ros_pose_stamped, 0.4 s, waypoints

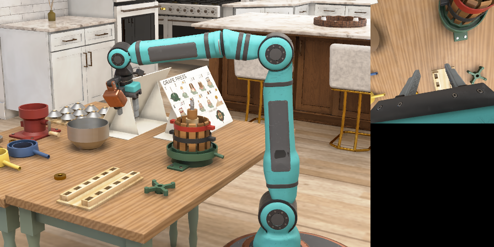R 625 88 223, -2 -16 -99, -100 10 0, 62. Camera -358 1987 798, 35 -89 -28, -93 -37 0
pose: {position: {x: 0.6254, y: 0.0875, z: 0.2233}, orientation: {x: 0.669, y: -0.739, z: 0.054, w: 0.062}}
gripper: {position: 0.0616}

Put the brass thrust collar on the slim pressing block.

pose: {position: {x: 0.7351, y: 0.1918, z: 0.1758}, orientation: {x: 0.699, y: -0.712, z: 0.045, w: 0.045}}
